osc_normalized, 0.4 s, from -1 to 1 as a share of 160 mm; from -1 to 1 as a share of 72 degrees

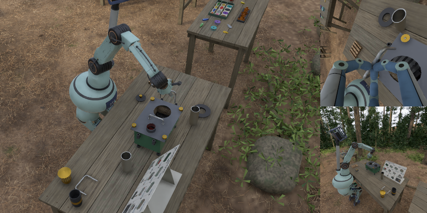R 460 -27 294, -1 60 -80, 0 -80 -60, 3, tips 0 -14 132, 6 4 133, -5 4 133. Base. Camera 955 -1329 1575, -27 65 -71, 90 42 5

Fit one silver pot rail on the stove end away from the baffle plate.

[-0.012, 0.182, -0.144, 0.041, 0.029, 0.011, 1.00, 0.000, 0.000, 0.000, 0.000, 0.000, 0.000, 0.000, 0.000, 0.000, 0.000, 0.000, 0.000]
